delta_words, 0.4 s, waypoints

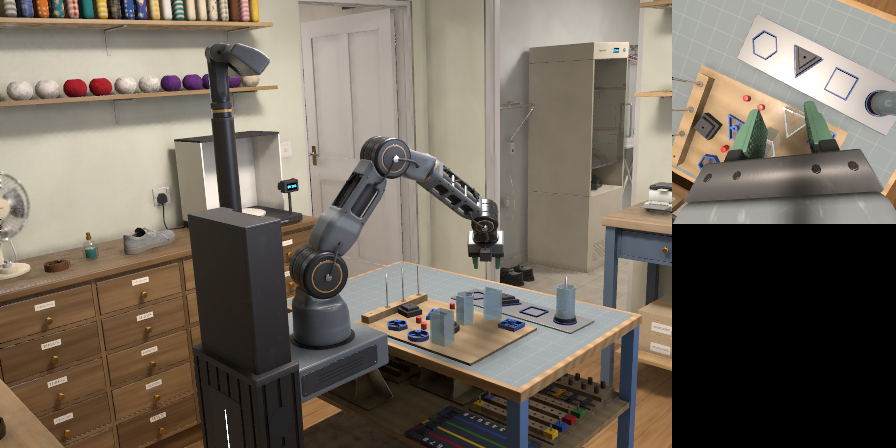R 398 521 1742, 15 82 56, 97 -1 -25, 48. Base. Camera 695, -1 22 98, 100 6 0

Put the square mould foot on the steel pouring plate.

R left 99 down 25 away 28 tipnear 2 ccw 18 tipleft 1 B500500500
